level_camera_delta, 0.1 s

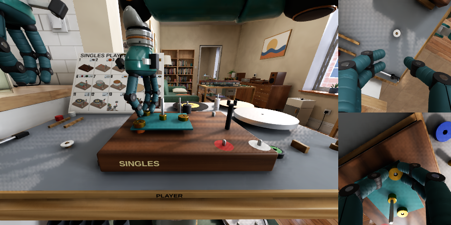R -68 90 296, -1 100 0, 42 1 91, 17, tips 0 -19 145, 12 13 147, -12 18 146. L -264 2 224, 1 100 0, 42 0 -91, 30, tips 0 24 146, 12 -23 147, -12 -23 147. Base. Head 0 19. Camera 178, 0 32 95, 100 0 0

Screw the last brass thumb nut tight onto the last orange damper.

R499501500500553500483t500534481i500477488m500472488 L500500500500500500499t500500500i500500500m500500500
